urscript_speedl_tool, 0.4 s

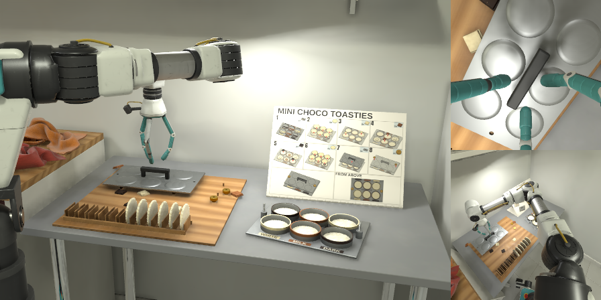R -228 562 1560, 0 100 -1, 22 1 98, 41, tips 0 -27 200, 23 13 200, -23 13 200. Base. Camera 1421, 0 32 95, 100 -1 0

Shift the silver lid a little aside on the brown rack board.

speedl(in_tool([-0.001, 0.008, 0.011, 0.00, 0.00, 0.00]), a=5)
rq_move(195)
set_thumb([0.000, 0.000, 0.000])
set_index([0.000, 0.000, 0.000])
set_middle([0.000, 0.000, 0.000])
set_base([0.000, 0.000, 0.000])
